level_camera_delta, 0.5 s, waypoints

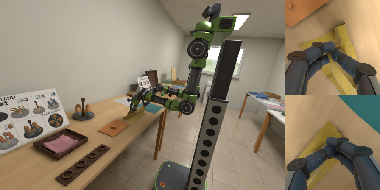R 73 465 1358, -30 95 10, 93 27 24, 0, tips 0 -2 144, 12 -2 146, -12 2 148. L -52 466 1140, -27 95 15, -44 -26 86, 0, tips 0 2 146, 12 -5 147, -12 -6 147. Base. Camera 1381, 3 26 97, 99 -11 0

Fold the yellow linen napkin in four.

R519527488507497510500t500521487i500483490m500479488 L518526487502502512500t500475485i500520489m500520489 B500500500
